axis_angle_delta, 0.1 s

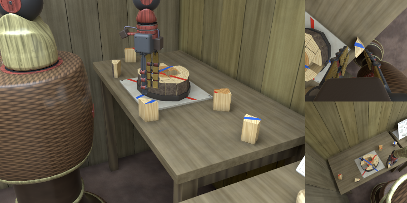R 391 -45 126, 0 1 -100, -53 -85 -1, 49. Base. Camera 258 -904 497, 15 88 -44, 98 -17 -1

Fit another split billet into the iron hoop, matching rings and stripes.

position: -0.7 -1.1 -1.0; rotation: -0.75 0.35 0.56 0.9
base: 0.0 0.0 0.0
